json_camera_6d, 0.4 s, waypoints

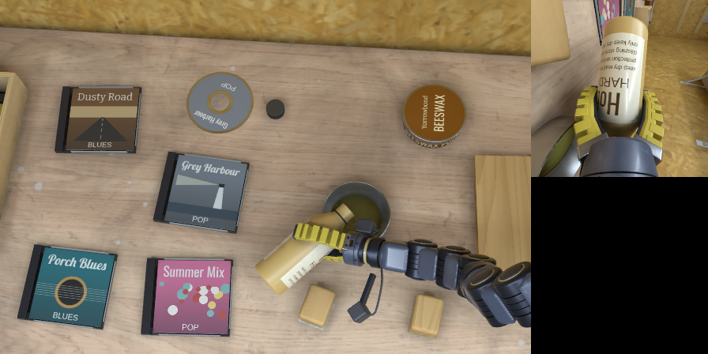R 69 99 1262, -90 -12 42, -34 -43 -84, 55. Camera 1310, -7 -34 -94
{"arm": {"position": [0.069, 0.099, 1.262], "rotation": [-0.279, 0.897, -0.342, -0.340, -0.425, -0.839], "gripper": 0.055}}

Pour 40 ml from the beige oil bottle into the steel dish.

{"arm": {"position": [0.068, 0.095, 1.248], "rotation": [-0.264, 0.941, -0.214, -0.461, -0.317, -0.829], "gripper": 0.043}}
